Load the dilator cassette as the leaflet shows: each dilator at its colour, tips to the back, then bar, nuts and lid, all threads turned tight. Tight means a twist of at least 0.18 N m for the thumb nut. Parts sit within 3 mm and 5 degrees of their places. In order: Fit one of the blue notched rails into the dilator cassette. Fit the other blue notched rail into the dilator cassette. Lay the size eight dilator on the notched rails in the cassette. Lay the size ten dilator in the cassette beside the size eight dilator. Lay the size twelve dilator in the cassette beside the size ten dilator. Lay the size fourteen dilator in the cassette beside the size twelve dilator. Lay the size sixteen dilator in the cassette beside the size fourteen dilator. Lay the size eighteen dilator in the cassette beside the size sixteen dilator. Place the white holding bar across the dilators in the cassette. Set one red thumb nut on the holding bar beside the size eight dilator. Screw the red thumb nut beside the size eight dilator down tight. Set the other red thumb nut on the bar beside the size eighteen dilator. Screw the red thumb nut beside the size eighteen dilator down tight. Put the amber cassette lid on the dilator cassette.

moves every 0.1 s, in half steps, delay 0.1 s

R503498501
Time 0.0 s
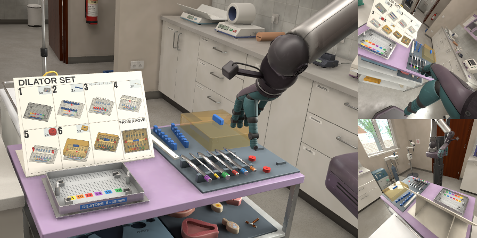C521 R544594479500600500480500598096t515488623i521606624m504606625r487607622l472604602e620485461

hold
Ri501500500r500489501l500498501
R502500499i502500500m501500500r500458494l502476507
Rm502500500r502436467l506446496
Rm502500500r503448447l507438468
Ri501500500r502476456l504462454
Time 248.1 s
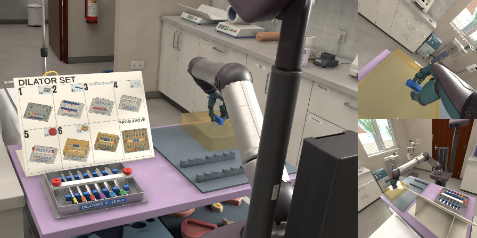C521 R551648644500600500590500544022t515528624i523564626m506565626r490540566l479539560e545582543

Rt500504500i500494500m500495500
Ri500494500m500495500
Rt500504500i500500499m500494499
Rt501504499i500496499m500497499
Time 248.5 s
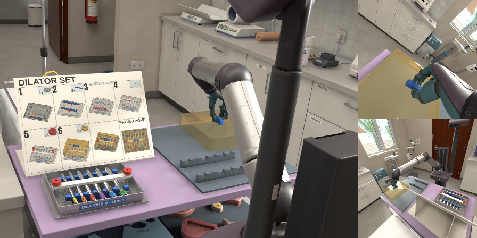C521 R551648644500600500590500544014t515531624i524560626m506560626r490540566l479539560e545582543

Rt502515495i499491497m500494497r500500498l500500498
Rt503525490i498486495m499489494r500500497l501500497
R502496499t503528488i497485494m499487493
R502480499i497484494r500500497l501501497
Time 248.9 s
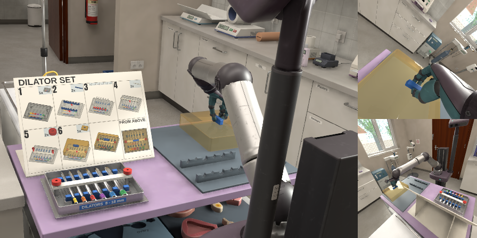C521 R551648644500600500590500544011t515533624i524558626m506559625r490540563l479539557e545582543

R502458496r500500497
R500426493500498500500l500500498
R497406481500496500500r500500497l500500498
R487404454500488500500
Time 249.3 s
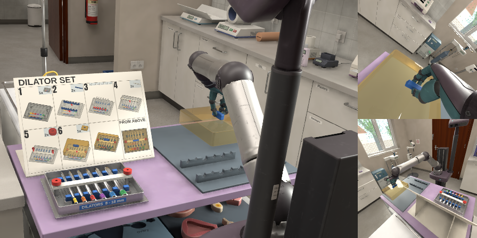C521 R550641643500600500590500544010t515533624i525558626m506559625r490540561l479540555e545581542

R475418421500478500500r500501497l500501498
R466444393500470500500
R461466378500466500500
R460486373500466500500r499501498l500501498
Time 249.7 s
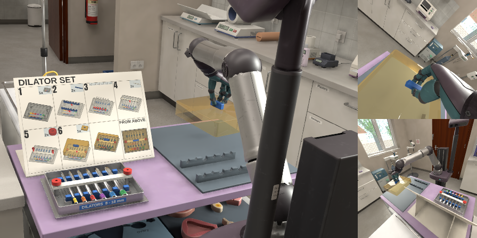C521 R545628628500600500582500557010t515533624i525558626m506559625r490541558l479540553e548565524

R459494374500466500500
R459496374498464501500
R456496374498464501500t504527489r500502499
R454496375498464501500
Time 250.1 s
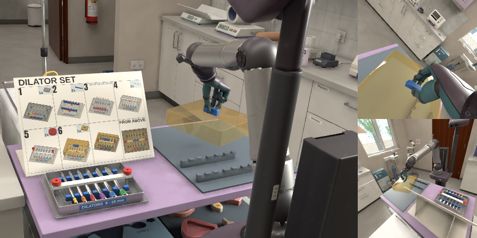C521 R538628606500600500568500573010t515533624i525558626m506559625r490542556l478541551e554555504

R450498375500464500500
R447498379500464500500
R443498380500462500500
R441496383497462499500
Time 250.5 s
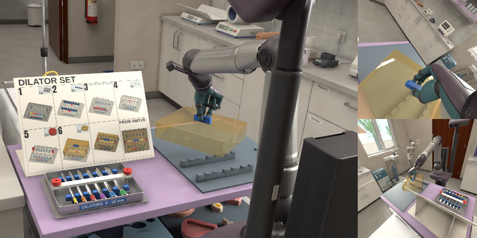C521 R529628585500600501550499586010t515533624i525558626m506559625r490543556l478541551e563551488

R436496384497462499500
R431496387498462501500
R428498389500462500500
R423496393500460500500
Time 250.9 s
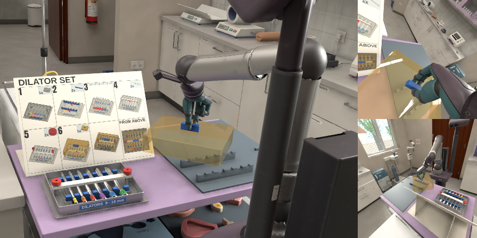C521 R517628565500600500529500596010t515533624i525558626m506559625r490543556l478541551e571550478

R417496399500460500500t505528488
R410496406498460501500
R403496413498462501500
R396498425498462501500i495484493m500488494
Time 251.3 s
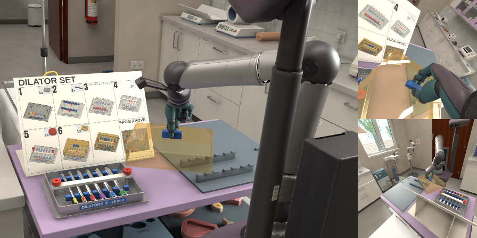C521 R504627551500600501509499600010t515533624i525558626m506559625r490543556l478541551e575550475

R388498435500462500500
R381498446500462500500
R378498453500464500500
R377498458498464501500
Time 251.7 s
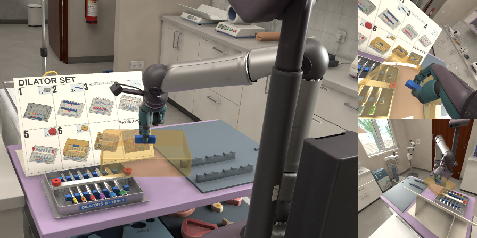C521 R481628538501600501484499599010t515533624i522558626m507559625r490543556l478541551e568550481

R378498460498466501500
R385504463498466501500
R396510465501470502500
R417520471501476502500
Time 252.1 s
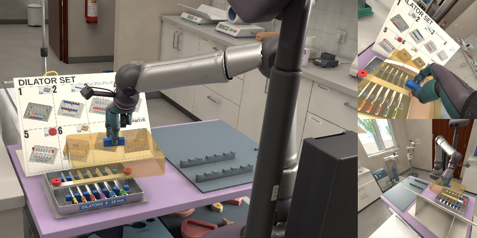C521 R460629532501600500465500594010t515533624i522558626m507559625r490543556l478541551e556551488

R438526478501482502500
R464528485498488501500
R484526494
R496514498
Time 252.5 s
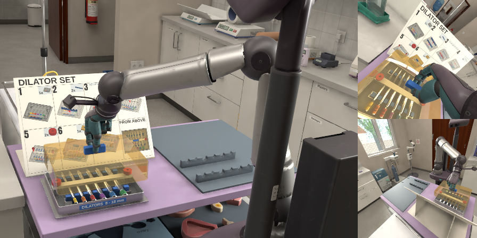C521 R452634529501600500457500590010t515533624i522558626m507559625r490543556l478541551e549553491

R502506499
R503498498501500502500
hold
hold
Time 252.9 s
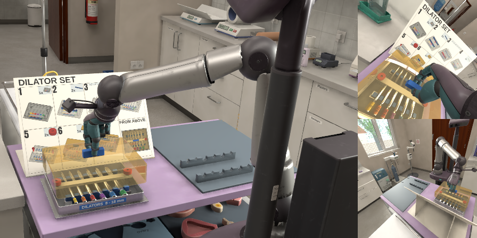C521 R452635529500600500456500590010t515533624i522558626m507559625r490543556l478541551e549553491

R503500501501500502500
R504504502501500504500i498484494m498488495
R504504502
R504504502
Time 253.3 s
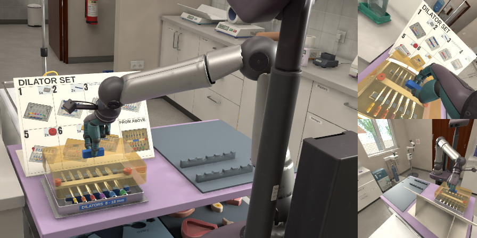C521 R452636529498600500456499590010t515534624i522559626m506559625r490543556l478541551e549553491

R503504501501498502500
R503508501
R503516498
R503522498t503527489i498483493
